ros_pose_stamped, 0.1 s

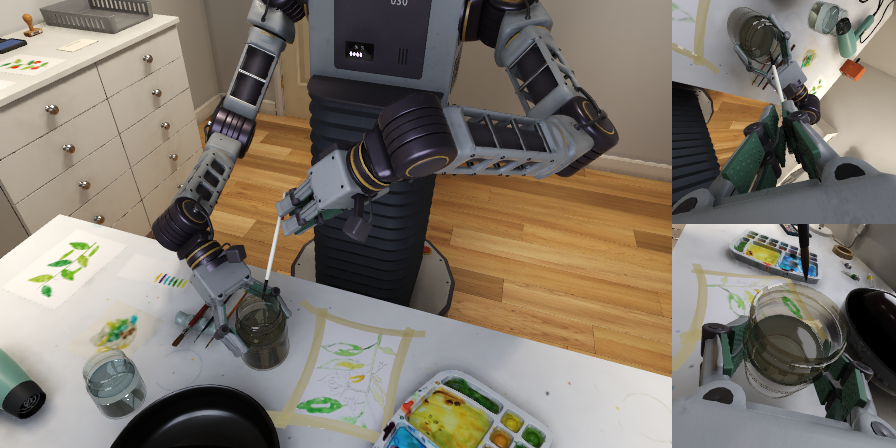R 715 -23 58, 32 76 -56, 92 -39 0, 83. L 656 27 279, -4 -71 -71, 78 -47 42, 9. Camera 1119 252 690, -73 -25 -64, -33 94 0
right_pose: {position: {x: 0.7148, y: -0.0231, z: 0.0577}, orientation: {x: -0.737, y: -0.487, z: -0.390, w: 0.261}}
right_gripper: {position: 0.0826}
left_pose: {position: {x: 0.6565, y: 0.0266, z: 0.2795}, orientation: {x: 0.837, y: 0.390, z: -0.182, w: 0.337}}
left_gripper: {position: 0.0086}

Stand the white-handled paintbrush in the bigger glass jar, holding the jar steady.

right_pose: {position: {x: 0.7148, y: -0.0237, z: 0.0572}, orientation: {x: -0.737, y: -0.486, z: -0.390, w: 0.261}}
right_gripper: {position: 0.0769}
left_pose: {position: {x: 0.6596, y: 0.0258, z: 0.2691}, orientation: {x: 0.837, y: 0.391, z: -0.180, w: 0.337}}
left_gripper: {position: 0.0000}
